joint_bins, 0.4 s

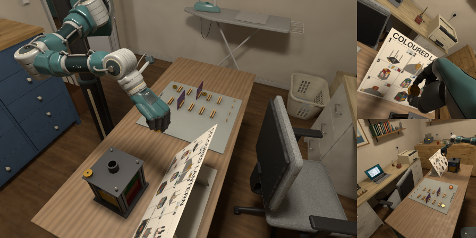R joints 108 118 -95 95 71 -65 18, 294 -685 286, 0 -2 -100, 77 -64 1, 10, tips 15 28 124, 16 62 125, 7 43 68, -10 36 64, -21 39 55. Torso joints 819. Base. Camera 289 -1145 769, 10 71 -70, 99 -13 2

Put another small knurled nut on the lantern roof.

138 151 118 99 157 143 52 0 128 128 128 128 128 128 128 128 128 128 128 128 128 128 128 128 128 128 128
